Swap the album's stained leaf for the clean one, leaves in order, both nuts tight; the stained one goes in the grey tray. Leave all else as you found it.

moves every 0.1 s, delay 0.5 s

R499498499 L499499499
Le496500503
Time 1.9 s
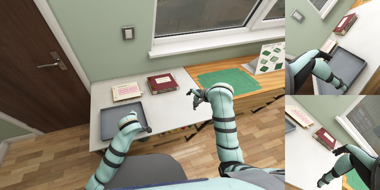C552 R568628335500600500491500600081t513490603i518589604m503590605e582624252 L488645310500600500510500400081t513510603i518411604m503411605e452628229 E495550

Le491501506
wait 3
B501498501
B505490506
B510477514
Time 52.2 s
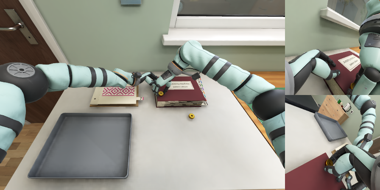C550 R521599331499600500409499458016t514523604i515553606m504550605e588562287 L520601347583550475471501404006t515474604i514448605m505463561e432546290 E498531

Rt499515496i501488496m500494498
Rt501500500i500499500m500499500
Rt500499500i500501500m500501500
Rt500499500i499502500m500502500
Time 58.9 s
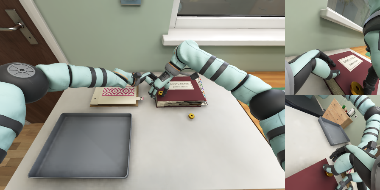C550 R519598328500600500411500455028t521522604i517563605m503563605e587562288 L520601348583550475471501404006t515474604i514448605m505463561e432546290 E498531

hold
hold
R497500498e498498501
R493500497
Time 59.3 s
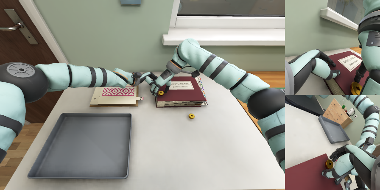C550 R521599331500600500411500455039t514511605i517563605m503563605e586562288 L520601347583550475471501404006t515474604i514448605m505463561e432546290 E498531

R492499500500501499500
R491499503
R489499502t499503499
R487499499t499505499
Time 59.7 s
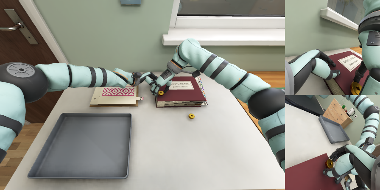C550 R521599331500600500411500455035t513515605i517563605m503563605e586562288 L520601347583550475471501404006t515474604i514448605m505463561e432546290 E498531

R488499495t500507499
R490499491t501510499
R493498488t504511499
R498498487t508511500 L500504497
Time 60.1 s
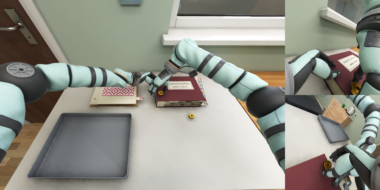C550 R518599331501600500410501456038t514512605i517563605m503563605e584561289 L520601347583550475471501404006t515474604i514448605m505463561e432545290 E498531

R504499488t509507500
R508499491t510503501
R511500496t508498501
R513500501t504496501
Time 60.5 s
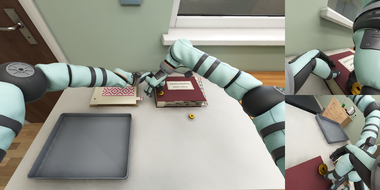C550 R514599330501600500410501456039t506511604i517563605m503563605e582561289 L520601347583550475471500404006t515474604i514448605m505463561e432545289 E498531

R512500505t502492501
R510500508t499490501
R506500510t496489501
R502500511t494490501
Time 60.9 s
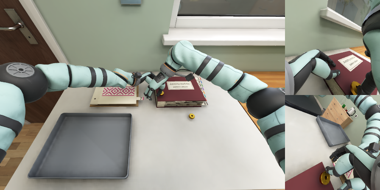C550 R515598325501600500410501456026t513524603i517563605m503563605e586561288 L521601347583550475471501404006t515474604i514448605m505463561e432546290 E498531

R497499510t492493501
R492498507t492496500
R489498503t494500500
R488499498t496502500
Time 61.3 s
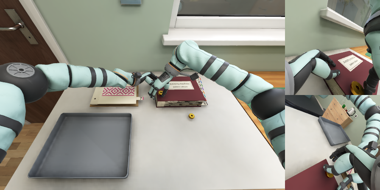C550 R519598327500600500410500456027t520523604i517563605m503563605e587561287 L520601347583550475471501404006t515474604i514448605m505463561e432546290 E498531

R490499495t498504500
R491499492t501506500
R494499489t503507500
R499499487t506509500
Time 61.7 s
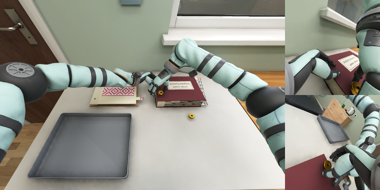C550 R518598331500600500410500456039t514511605i517563605m503563605e584561289 L520601347583550475471501404006t515474604i514448605m505463561e432545290 E498531

R504499488t510508500
R509499491t513506501
R512500496t513500501
R514500501t510495501
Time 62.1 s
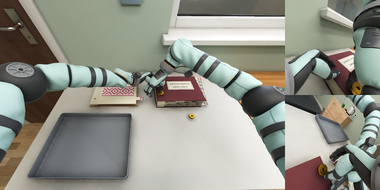C550 R514598330501600500410501456041t506509604i517563605m503563605e582561289 L520601347583550475471501404006t515474604i514448605m505463561e432545290 E498531

R513501505t506491501
R511501508t502489502
R507500510t497488502
R502500511t495490501
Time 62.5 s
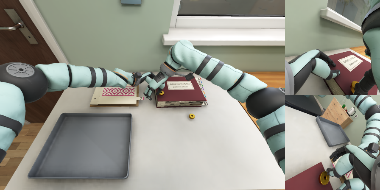C550 R514598325501600500410501455027t508523603i517563605m503563605e585561288 L521601347583550475471501404006t515474604i514448605m505463561e432546290 E498531

R496499509t494494500
R492498506t494497500
R490498502t495500500
R489499499t496503500
